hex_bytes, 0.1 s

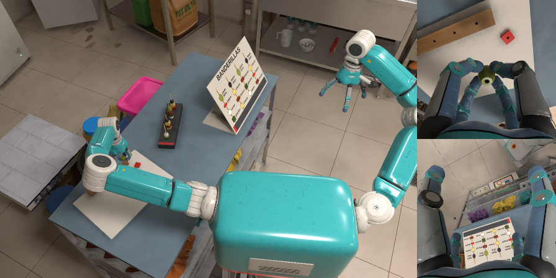R 436 878 885, 0 100 0, -99 0 12, 126, tips 0 -73 123, 72 0 123, 0 72 123, -72 0 123. L -429 1182 854, 1 100 1, 25 -1 97, 18, tips 0 15 123, 15 0 123, 0 -17 122, -17 0 123. Base. Camera 1313, -4 78 62, 100 5 0

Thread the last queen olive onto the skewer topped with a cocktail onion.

80080080080080080000080080080080080080080080080080080080076D8FC7C08097F17B6F8A800800800800800800800800800800800800800800800
